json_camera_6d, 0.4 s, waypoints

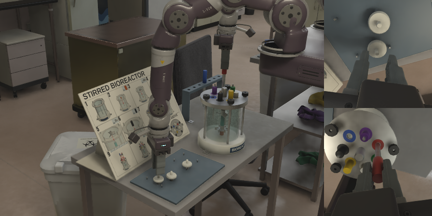R 239 -164 1555, 0 92 40, 20 -39 90, 17. L -12 195 1337, -1 92 40, 32 38 -87, 29. Base. Camera 782, 0 -92 -40
{"right": {"position": [0.239, -0.164, 1.555], "rotation": [-0.979, -0.082, 0.187, 0.204, -0.391, 0.898], "gripper": 0.017}, "left": {"position": [-0.012, 0.195, 1.337], "rotation": [0.947, -0.118, 0.299, 0.321, 0.381, -0.867], "gripper": 0.029}, "base": [0.000, 0.000, 0.000]}

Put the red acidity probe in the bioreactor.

{"right": {"position": [0.239, -0.109, 1.579], "rotation": [-0.979, -0.084, 0.187, 0.205, -0.388, 0.899], "gripper": 0.000}, "left": {"position": [-0.013, 0.195, 1.337], "rotation": [0.947, -0.118, 0.299, 0.321, 0.381, -0.867], "gripper": 0.029}, "base": [0.000, 0.000, 0.000]}
